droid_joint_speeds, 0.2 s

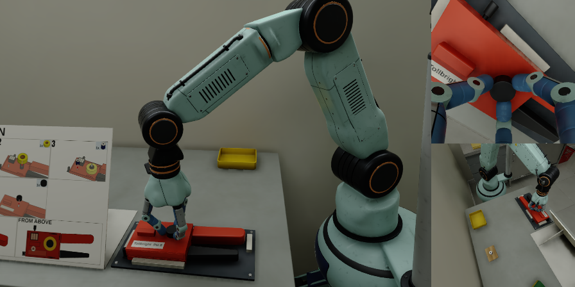R joints -25 11 102 -6 57 -165, 410 183 56, 0 0 -100, -98 -21 0, 24, tips 0 -20 146, 18 9 146, -16 10 146. Torso joints 143. Camera 237 656 508, 13 -89 -44, -99 -13 -3

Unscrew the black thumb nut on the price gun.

[0.00, -0.01, 0.00, 0.00, 0.00, 1.11, 0.79, 0.000, -0.020, 0.002, 0.012, 0.006, 0.001, -0.011, 0.006, 0.001, 0.000]
